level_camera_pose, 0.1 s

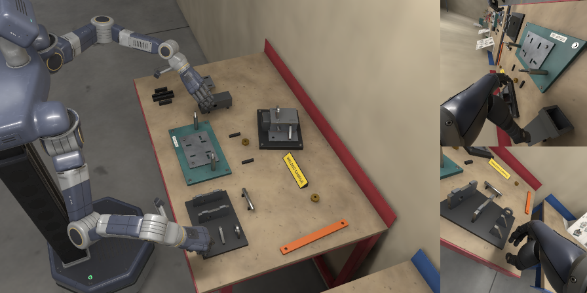R -74 1107 532, -1 100 0, 96 1 30, 23, tips 15 28 124, 23 66 125, 6 65 125, -10 40 66, -21 39 59. L -72 1065 1183, 53 83 16, -30 0 96, 96, tips 16 21 117, 21 -115 119, 4 -116 119, -13 -117 116, -28 -112 97. Base. Camera 1197, 0 76 65, 100 0 0
R482777383499600500596501530023t500500500i500500500m500500500r500500500l500500500 L482766546553583516470500596096t500500500i500500500m500500500r500500500l500500500 B500500500

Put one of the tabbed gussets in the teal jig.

R481777383499600500596501529023t500499500 L482766545554583516471500596096i500501500r500501500l499498499 B529524516
